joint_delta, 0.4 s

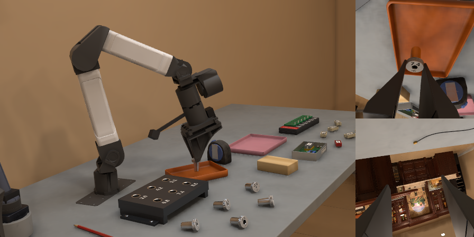R joints -24 -50 148 33 59 -20, 285 -321 120, 80 19 -56, -20 98 5, 75. L joints -41 -10 127 46 90 1, 251 461 63, 23 19 -95, -66 75 -1, 25. Camera 846 -806 488, -44 87 -22, 90 44 -6

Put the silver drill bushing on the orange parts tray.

L500503505491500501495
